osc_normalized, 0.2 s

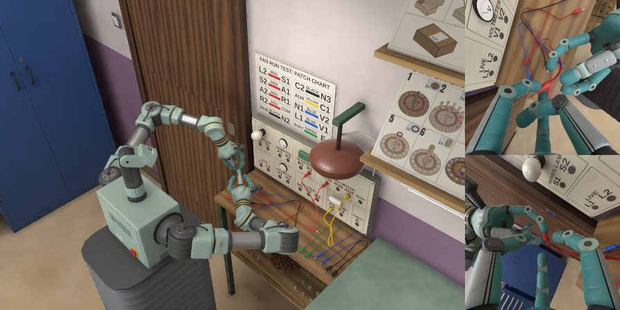R 527 29 199, 61 78 14, 9 11 -99, 39, tips 0 -28 146, 24 14 146, -24 14 147. L 551 64 207, 21 -33 -92, -68 -73 10, 19, tips 0 -28 100, 11 -5 145, -11 -5 145. Base. Camera -462 -1127 1551, 50 60 -63, 73 -68 -7

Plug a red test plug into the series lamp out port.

[0.002, 0.009, -0.006, 0.000, 0.000, 0.000, 0.44, 0.000, 0.000, 0.000, 0.000, 0.000, 0.000, 0.000, 0.000, 0.000, 0.000, 0.000, 0.000, 0.000, 0.000, 0.000, 0.95, 0.000, 0.000, 0.000, 0.000, 0.000, 0.000, 0.000, 0.000, 0.000, 0.000, 0.000, 0.000]
